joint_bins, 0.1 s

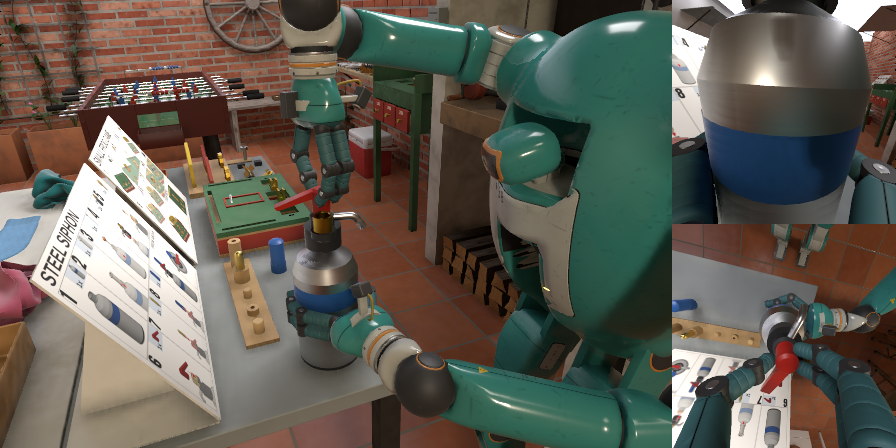R joints 104 38 -66 88 99 -96 -35, 461 -8 275, 2 6 -100, -32 95 5, 19, tips 0 -18 145, 12 18 146, -12 19 146. L joints 24 20 -22 93 -74 44 -169, 466 -28 96, 30 -95 0, -95 -30 0, 74, tips 0 46 145, 12 -45 146, -12 -45 146. Torso joints 478. Base. Camera 592 561 501, -23 -87 -43, -96 28 -4

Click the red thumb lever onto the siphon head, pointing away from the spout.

128 128 128 128 128 128 128 48 128 127 128 128 128 128 128 128 128 128 128 128 128 128 128 128 118 128 128 128 128 128 128 128 128 128 128 128 128 128
